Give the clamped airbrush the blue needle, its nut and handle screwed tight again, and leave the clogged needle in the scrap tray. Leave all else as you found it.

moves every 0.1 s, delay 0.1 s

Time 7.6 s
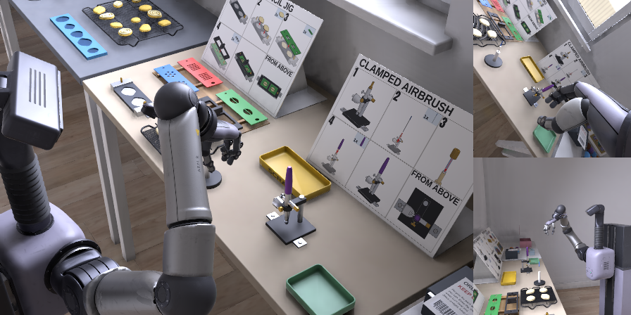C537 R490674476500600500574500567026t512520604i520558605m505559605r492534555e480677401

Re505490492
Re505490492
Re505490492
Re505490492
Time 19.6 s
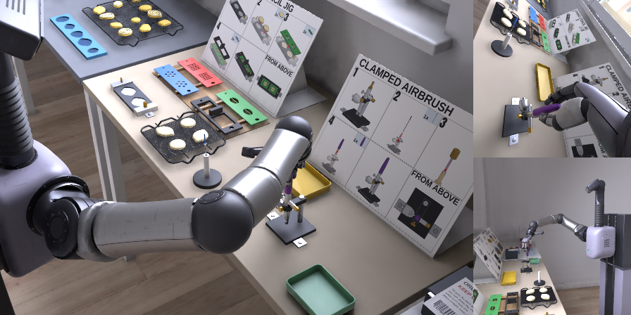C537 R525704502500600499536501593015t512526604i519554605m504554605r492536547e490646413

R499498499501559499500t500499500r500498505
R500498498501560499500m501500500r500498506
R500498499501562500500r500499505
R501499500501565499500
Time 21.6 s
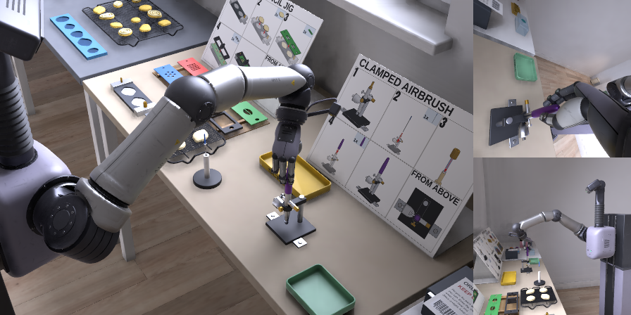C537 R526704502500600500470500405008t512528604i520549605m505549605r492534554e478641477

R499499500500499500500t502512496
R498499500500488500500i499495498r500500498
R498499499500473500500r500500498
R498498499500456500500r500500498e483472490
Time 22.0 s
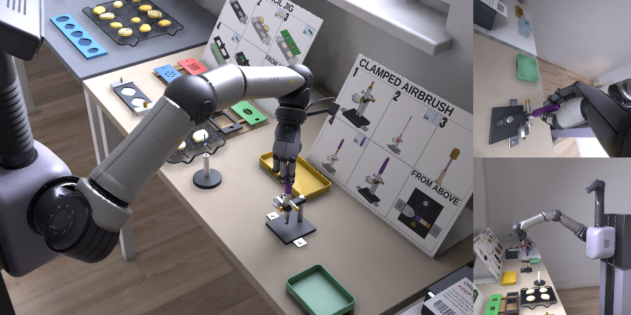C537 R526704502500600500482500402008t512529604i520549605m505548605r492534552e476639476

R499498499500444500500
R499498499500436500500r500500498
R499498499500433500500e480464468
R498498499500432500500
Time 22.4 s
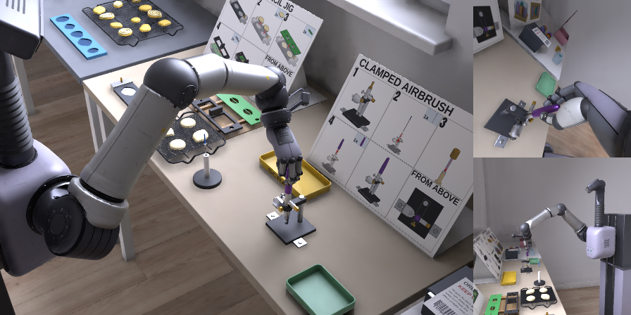C537 R526703502500600500550500414008t512528604i520549605m505548605r492534549e469627470

R499499500500432500500r500501498e490472454
R499499499500432500500
R498499500500432500500e504485444
R498499499501432500500
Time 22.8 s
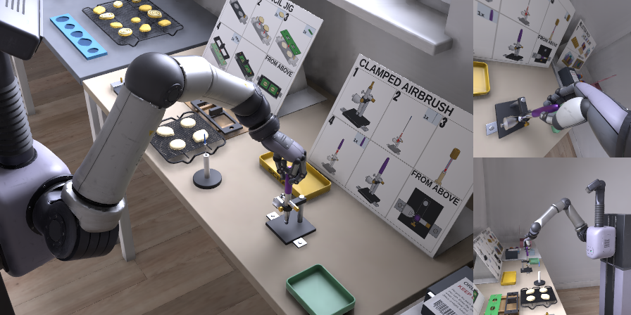C537 R526703501500600499597500477008t513528604i520549605m505548605r492535547e467619453

R498499500501433500500
R498499500501435500500e530518429
R499499500500437500500t499510497i499493498r500501499
R499499500501440500500
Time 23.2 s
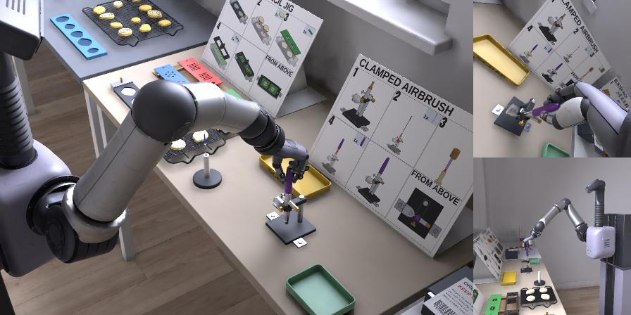C537 R525703501500600499585501553007t513530604i520550605m504549605r492536547e476623430

R499499501501442500500e547571434
R499499500501443500500e544579449
R500499499501443500500
R500499498500442501500
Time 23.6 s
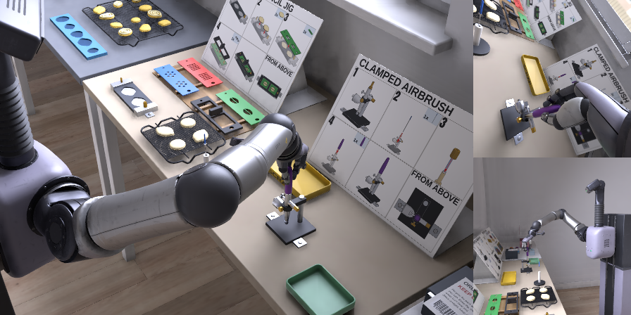C537 R525703502500600499532501595007t510529604i520548605m504549605r492536546e490646413

R500499499500439500500t503511497i499496498m500494497
R500499499501436500500
R500499499501433501500
R499499500501432501500t502509497
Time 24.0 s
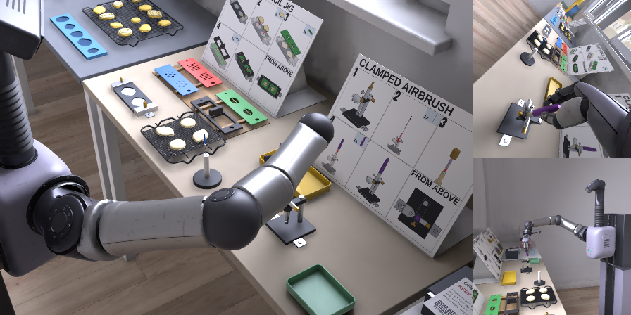C537 R526703501500600498460501592007t511530604i520550605m504550605r492536546e497655420

R498499501501436501500t500503499i499497499m500497499
R498499501501444501500t499499500i500499500m500499500
R498499500501472500500t500498500i500501500m500502500e504507526
R498499500500507500500t500497500i500503500m500503500
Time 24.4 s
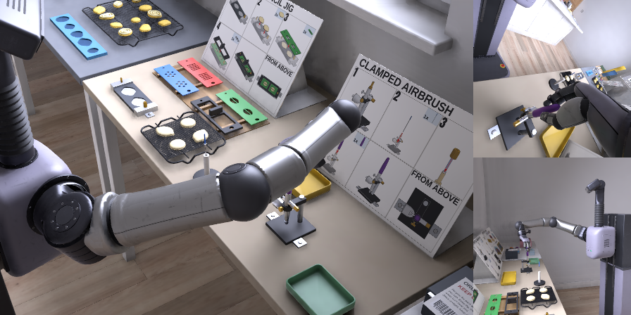C537 R526703502499600500413500549010t511527604i520550605m504550605r492536546e500657437

R499499499500538499500m500504500
R498499499500557499500
R498499499500566499500t500499500i500501500r500499503
R498498500501569500500i500501500r500499504e483492448
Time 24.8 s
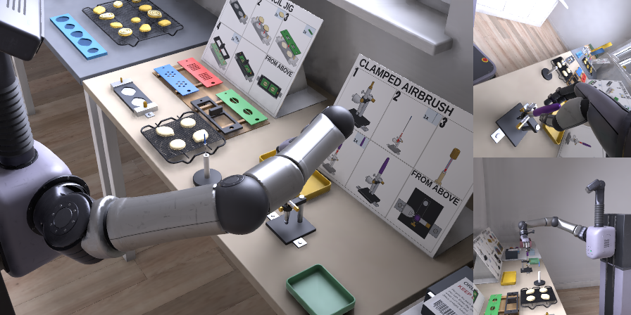C537 R526704501501600498452502588015t511526604i520553605m504554605r492536547e498655422

R498498501502568500500r500499503
R497498503502566500500
R496499504502563500500e469443503
R497499503502560500500r500499501e458421530
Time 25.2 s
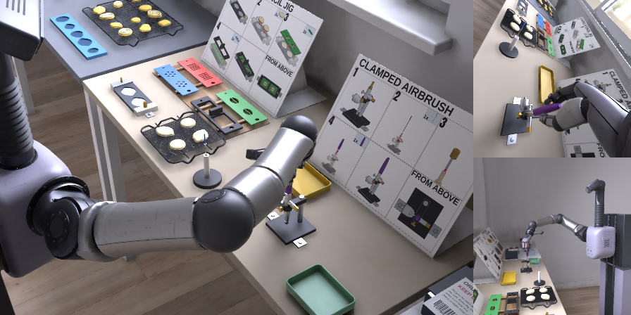C537 R525704502500600498529502596016t511525604i520554605m504554605r492535550e490646413

R499498499501560500500t501499500m501500500r500499503
R501497497501561500500r500499503
R501498497501563499500r500500503e436444587
R501498499501566499500r500500502
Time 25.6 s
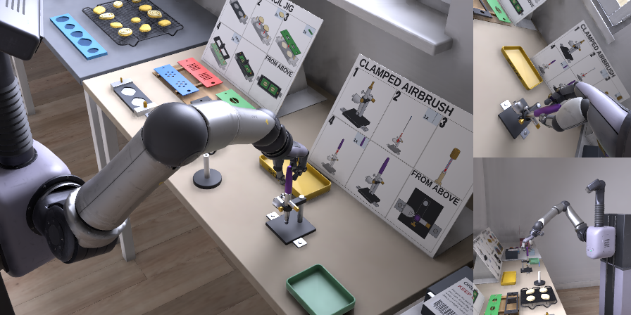C537 R525703501499600499584501553017t512525604i520554605m505554605r492534553e471619436

R501498501500568499500
R500499501500570499500r500500501
R499500502500570499500e485513561
R498500502500569499500r500500501
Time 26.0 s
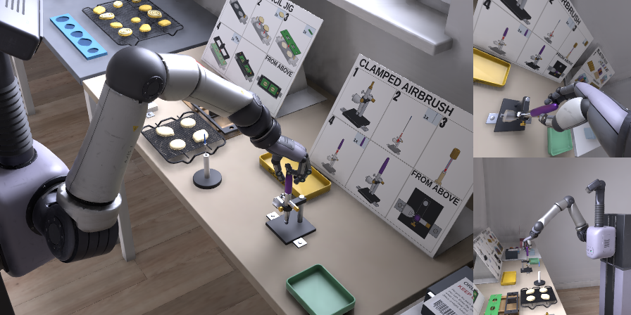C537 R526703501499600500597501474017t512524604i520554605m505554605r492534555e459617461

R498500502499569499500
R498500501499569500500e516532541
R498500502500569500500
R498500501500569500500
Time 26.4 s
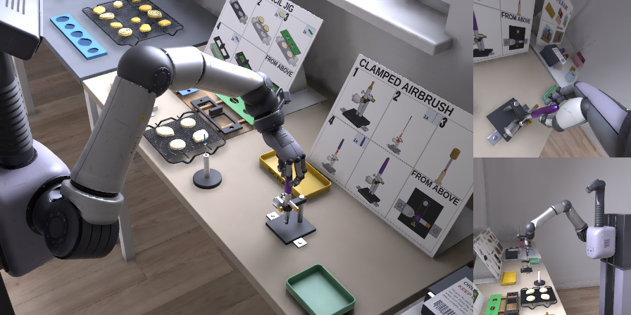C537 R526703502500600501546500411017t512524604i520554605m505554605r492534555e463627476

R498500500499567500500t500503500i500497500m500496500e533541518
R498499500499555501500t500504500i500496500m500495500
R499499499499540501500t500504500i500496500m500495500
R499499499500523500500t500504500i500495500m500494500
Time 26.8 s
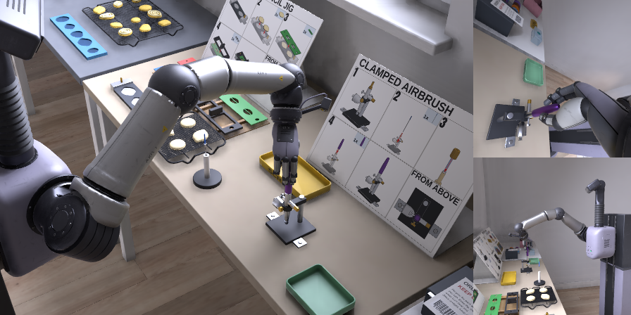C537 R526703502500600500480500402011t512527604i520551605m505550606r492534555e473639481

Rt501499500i500495500m500498500
Rt501501500i500498500
Rt501506498i499499499m500497498
Rt501511497i499498498m500495497r500500497
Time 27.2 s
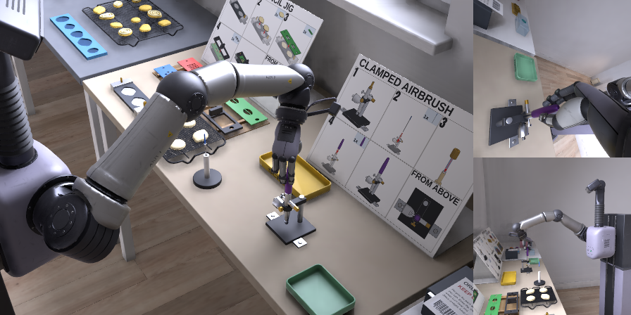C537 R525703502500600500470500404009t512527604i520549605m506548606r492534555e474641481

hold
R499499500500493500500i499496499
R499499500500478500500m499495498r500500498
R499499500500461500500r500500498
R499499500500447500500r500500498e472467491
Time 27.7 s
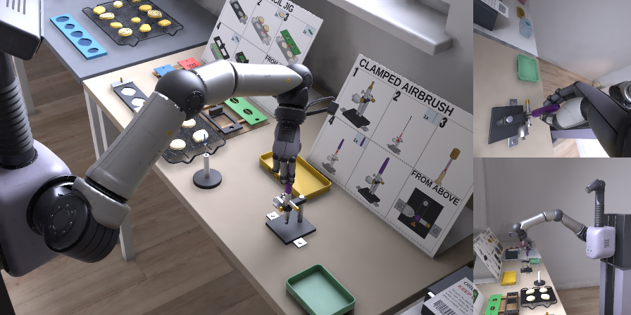C537 R526703502500600500485500401008t512528604i520549605m505548605r492534552e471637480

R499498500500438500500t501510497r500500498
R499498500500434500500t501511497i499495498m500495498r500500498e472462475
R498499500500432499500t501512496m500494498r500501498
R498499500500432499500t501513496r500501498
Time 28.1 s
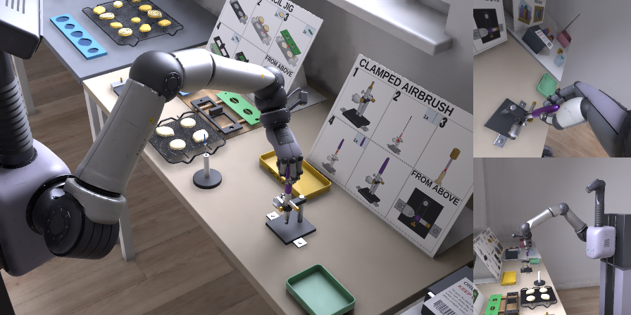C537 R526703502500600500554500416008t512528604i520548605m505548605r492534549e461625473

R498499500500432500500e490472457
R498499500500433500500r500501499
R499499500500433500500e511484444
R498499500500433500500
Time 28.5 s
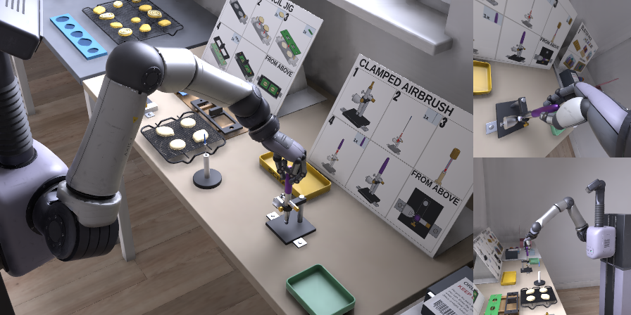C537 R526703501500600500598500481008t512528604i520549605m505548606r492535547e459616458

R498499500500433501500
R498500500501435501500
R499500500501437500500t500510496i499493497m500492496
R499500501501440500500
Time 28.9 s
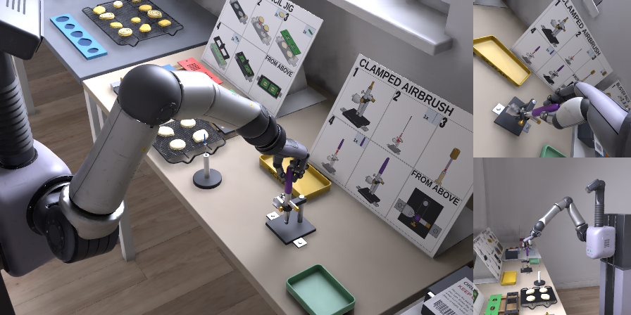C537 R525703501499600499582501557008t512530604i520550605m505549606r492536547e474622431

R499500501501441500500e557584431
R499499499501441501500t502511497i499495499m499493497
R500499498501440501500
R500499497500438502500
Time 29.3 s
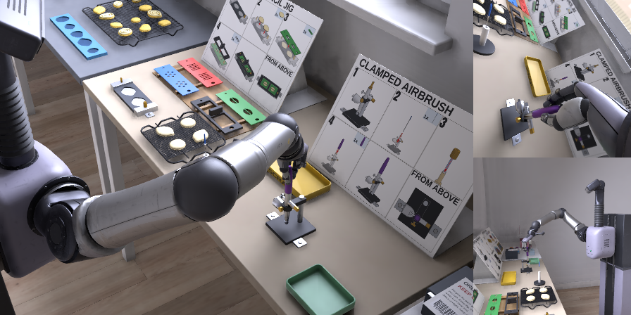C537 R525703502501600499525501597008t510528604i520547605m505548606r492536547e491647414

R500499498500435501500
R500500499501433501500
R499500500502432501500t502510497
R499500500502436501500t500504499i500498499m500497499
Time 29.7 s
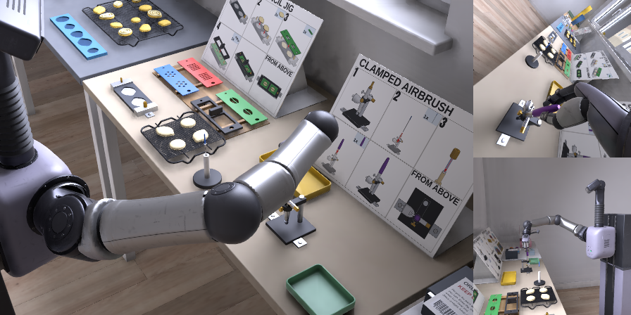C537 R526703501501600499451502587007t512529604i520549605m505549606r492536547e498654425

R498500500501444501500t500499500i500500499m500501500
R498499500500472500500t500498500i500501500m500502500
R498499500500507500500t500497500i500503500m500503500
R499499499499538499500t500497500i500504500m500504500e496498462
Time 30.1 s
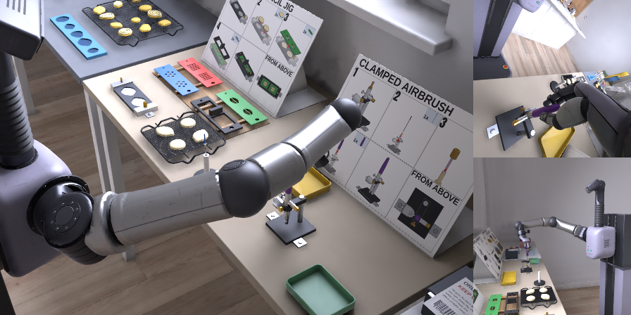C537 R526703502500600500413500550011t512527604i520550605m505550606r492536547e500656436

R499499498500557500500
R498499499500566500500t500499500m500503500r500499503
R498498501501569500500
R497498502501568500500
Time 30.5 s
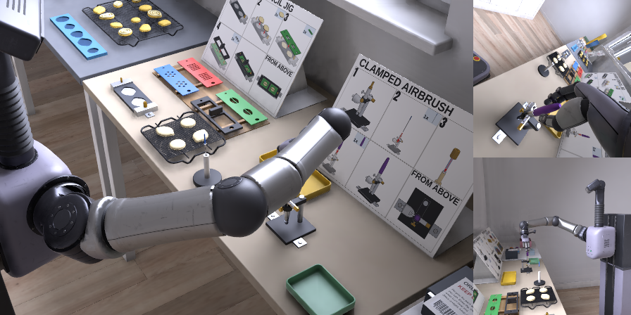C537 R526703501500600498462502592017t512524604i520554605m505554606r492535549e496653418

R497498502502566500500
R497499502502563500500r500500501
R498499502502562500500m500500499r500499503
R499498501501562500500t501500500r500499504
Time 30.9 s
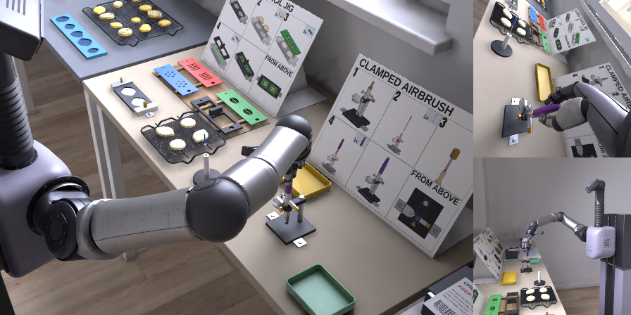C537 R525704502500600499537501593017t512524604i520554605m505555606r492535551e486638416

R500498499501562499500
R500497499501564499500r500500502
R500498499501566499500e444468587
R500498500500568499500r500500501
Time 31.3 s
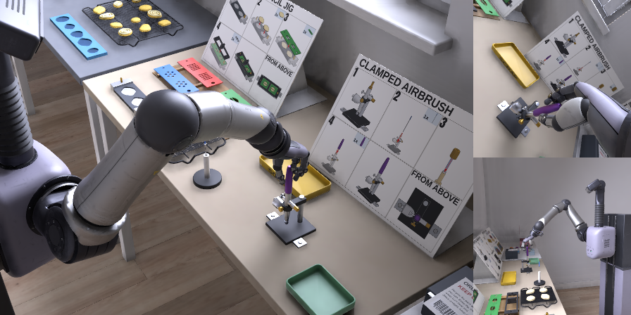C537 R525703501499600499590501543017t513524604i520554605m505555605r492534554e466617444

R500499501500569499500
R499499502500570499500m501499500e487513560
R498500502500570499500
R498500502500569500500
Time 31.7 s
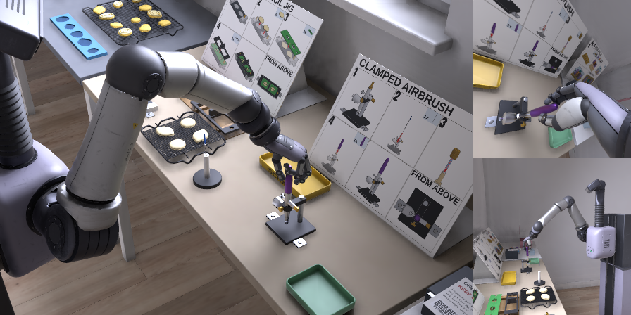C537 R526703501500600500593500463017t513524604i520554605m505554605r492534555e459619465

R498501502500569500500e517533540
R498500502500569500500
R498500501499569500500
R498500500499566501500t500504500i500497500m500496500
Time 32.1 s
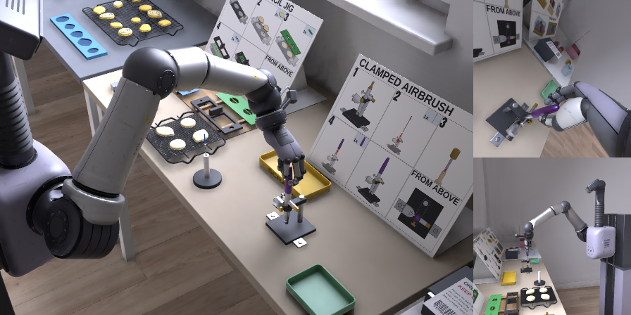C537 R526703502500600501535501406017t513524604i520554605m506554605r492534555e466631478

R498500500499554501500t500505500i500496500m500495500
R499499500499538500500t500505500i500496500
R499499499500521500500t500501500i500495500
Rt500499500i500495500m499500500
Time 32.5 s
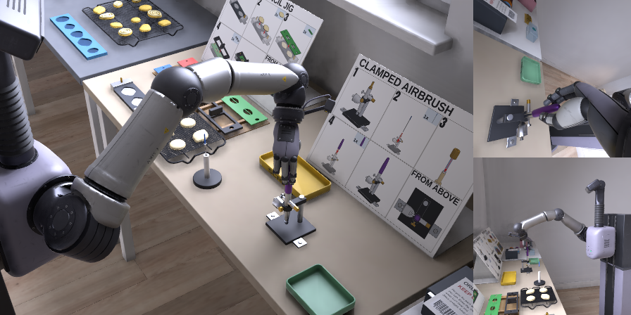C537 R526703502500600500475500403010t512527605i520550605m506550606r492534555e473641481

R499499499500503500500t501503499i499500500m499498499
R499499500t501509498i499499499m499496499r500500499
Rt501510498r500500497
Rt501508498m500498499
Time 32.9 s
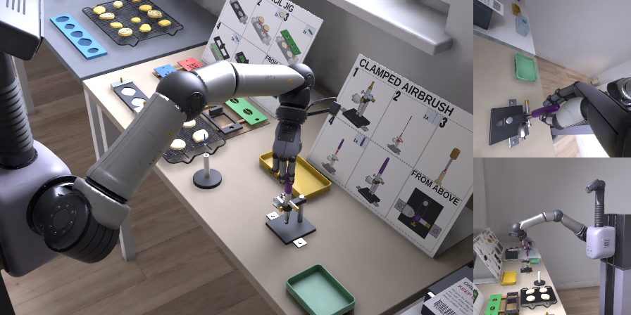C537 R526703502500600500471500404009t512528605i520549605m505549605r492534555e474641481

R499499500500492500500t501508497i499497498m500497498
R499499499500477500500t501509497i499496499m500496498r500500498
R498499499500459500500r500500498
R498498499500445500500r500500498
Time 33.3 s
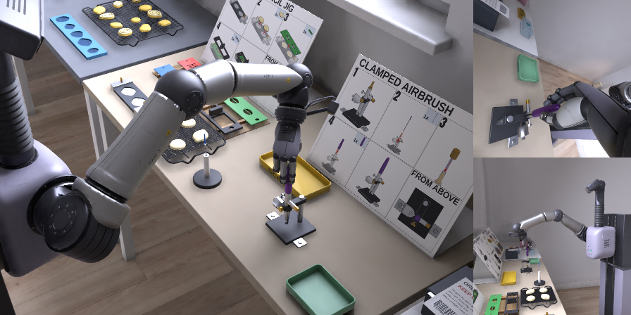C537 R526703502500600500486500401008t512529604i520549605m505549605r492534552e470637481

R498499499500437500500t501510497r500500498e469462483
R499499499500434500500t501511497i499495498m500496498r500500498
R499499499500433500500t501512496m500495498r500501498
R499499499500432500500e482467462
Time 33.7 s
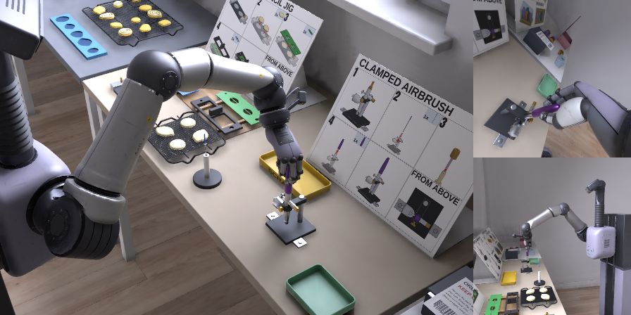C537 R526703502500600500556500417008t512528604i520549605m505548605r492534549e460625474

R498499500500432500500t501513496r500501499
R498499500500432500500r500501499e500477449
R498499500501432500500
R499499499501432500500
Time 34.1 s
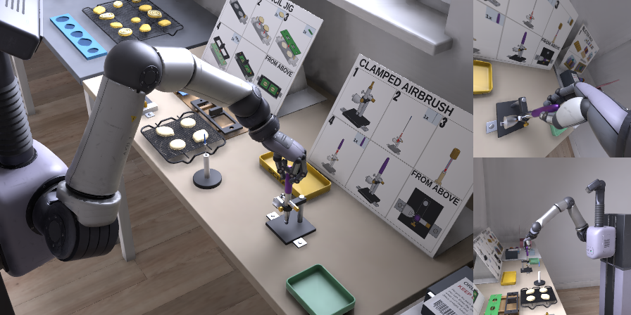C537 R525703502500600499599500483008t513529604i520549605m505548605r492535548e459616458

R499499499501433500500
R499499500501435500500
R499500500501438500500
R499500501501440500500t500510496i499494498r500501499
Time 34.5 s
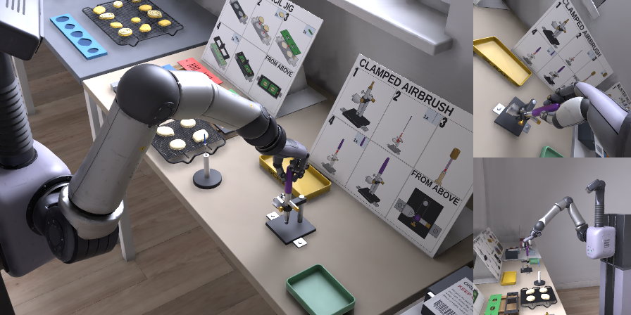C537 R525703501499600499581501558007t513530604i520550605m505550605r492536547e474622430

R499500501500440500500e558584432
R499499500500440500500
R500499499501439500500
R500499498501437501500
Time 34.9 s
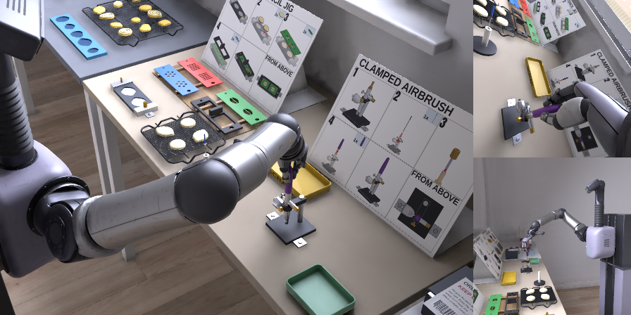C537 R525703502500600499524501597008t511529604i520548605m505549605r492537546e491647414

R500499499501434501500
R500499500501432501500
R499499500502432500500t501509498i499496499
R499499500502437500500t500504499i500498499m500498499
